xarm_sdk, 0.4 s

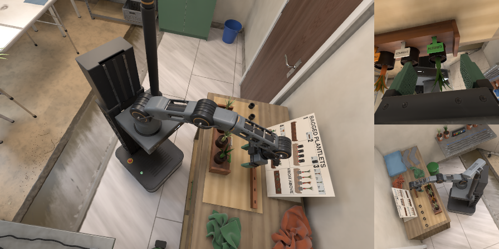R 572 183 184, -35 -22 -91, 55 -84 0, 80. Base. Camera 468 -260 965, -25 41 -88, 74 67 11
arm.set_servo_cartesian([571.7, 183.0, 183.7, -179.7, 24.6, 33.3])
arm.set_gripper_position(723)
base.move(0.0, 0.0, 0.0)

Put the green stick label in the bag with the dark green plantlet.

arm.set_servo_cartesian([586.7, 187.7, 238.2, -179.6, 18.0, 33.3])
arm.set_gripper_position(725)
base.move(0.2, 0.0, 0.0)
